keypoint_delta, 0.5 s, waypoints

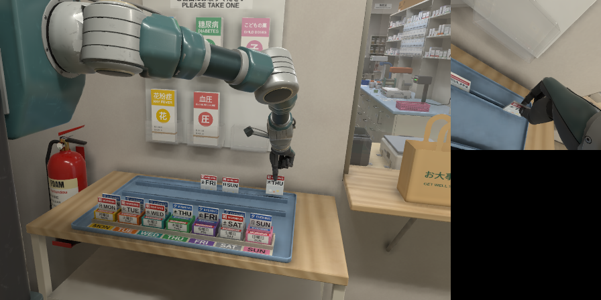R 189 425 1135, -1 100 1, 31 -1 95, 0, tips 15 39 124, 17 54 126, 6 44 67, -9 40 60, -21 39 54. Base. Camera 527, 1 28 96, 100 -3 0

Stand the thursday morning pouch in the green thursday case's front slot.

R450471465507499500507499500t501511496i501490496m500501496r499502497l500501498 B500500500
